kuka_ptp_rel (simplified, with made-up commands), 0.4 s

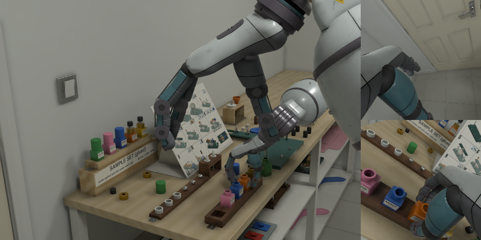R joints 101 84 -85 134 41 -77 87, 574 -402 53, -1 0 -100, 88 -47 -1, 47, tips 21 24 153, 33 91 155, 9 91 155. L joints 117 55 -35 99 70 -112 29, 699 398 518, 0 0 -100, -100 0 0, 119, tips 21 14 152, 30 -130 154, 6 -130 154. Torso joints 397. Base. Camera 731 994 733, 4 -95 -31, -100 -3 -3

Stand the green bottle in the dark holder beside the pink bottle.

R: PTP_REL {A1 2.32, A2 6.16, A3 3.82, A4 1.29, A5 7.38, A6 5.21, A7 -12.50}
R: GRIP(46.4)
R: SET_middle({middle_x 0.0, middle_y 1.1, middle_z 0.0})
L: PTP_REL {A1 0.04, A2 0.03, A3 0.05, A4 0.14, A5 0.06, A6 -0.08, A7 0.09}
